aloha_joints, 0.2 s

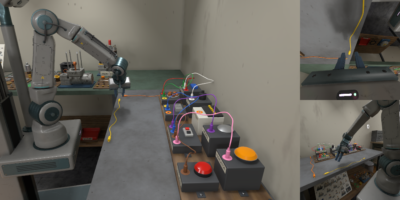R joints -39 5 -31 127 45 55 66, 403 182 84, -2 55 -84, -100 -6 -1, 28. Torso joints 345. Camera 366 -942 495, 17 91 -37, 98 -19 0
[-0.684, 0.080, -0.536, 2.216, 0.789, 0.957, 1.153, 0.25, 0.345]

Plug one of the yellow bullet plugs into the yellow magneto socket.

[-0.690, 0.095, -0.485, 2.346, 1.144, 0.832, 1.011, 0.25, 0.345]
